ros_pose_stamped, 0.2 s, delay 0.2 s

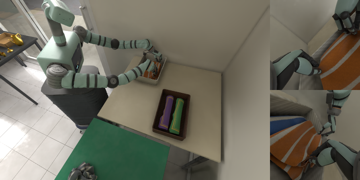R 691 50 55, 24 -5 -97, 41 91 6, 0, tips 14 34 104, 18 42 105, 3 39 105. L 741 197 59, 17 -8 -98, -92 34 -18, 0, tips 13 -31 106, 17 -43 106, 5 -43 107. Base. Camera 553 -724 838, -4 61 -79, 100 -2 -7
right_pose: {position: {x: 0.6914, y: 0.0502, z: 0.0553}, orientation: {x: 0.212, y: 0.970, z: 0.003, w: 0.121}}
right_gripper: {position: 0.0000}
right_thumb: {thumb_x: 0.0136, thumb_y: 0.0336, thumb_z: 0.1042}
right_index: {index_x: 0.0180, index_y: 0.0423, index_z: 0.1054}
right_middle: {middle_x: 0.0034, middle_y: 0.0394, middle_z: 0.1047}
left_pose: {position: {x: 0.7405, y: 0.1973, z: 0.0586}, orientation: {x: -0.568, y: 0.818, z: -0.080, w: 0.048}}
left_gripper: {position: 0.0000}
left_thumb: {thumb_x: 0.0128, thumb_y: -0.0309, thumb_z: 0.1059}
left_index: {index_x: 0.0171, index_y: -0.0430, index_z: 0.1056}
left_middle: {middle_x: 0.0054, middle_y: -0.0429, middle_z: 0.1073}
base: {forward: 0.0000, left: 0.0000, turn_left: 0.000}

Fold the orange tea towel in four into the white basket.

right_pose: {position: {x: 0.6954, y: 0.0486, z: 0.0402}, orientation: {x: 0.223, y: 0.967, z: 0.002, w: 0.126}}
right_thumb: {thumb_x: 0.0188, thumb_y: 0.0698, thumb_z: 0.0812}
right_index: {index_x: 0.0150, index_y: 0.0164, index_z: 0.0896}
right_middle: {middle_x: 0.0043, middle_y: 0.0268, middle_z: 0.0968}
left_pose: {position: {x: 0.7439, y: 0.1954, z: 0.0439}, orientation: {x: -0.568, y: 0.818, z: -0.080, w: 0.048}}
left_thumb: {thumb_x: 0.0150, thumb_y: -0.0578, thumb_z: 0.0949}
left_index: {index_x: 0.0163, index_y: -0.0283, index_z: 0.0989}
left_middle: {middle_x: 0.0041, middle_y: -0.0312, middle_z: 0.1007}
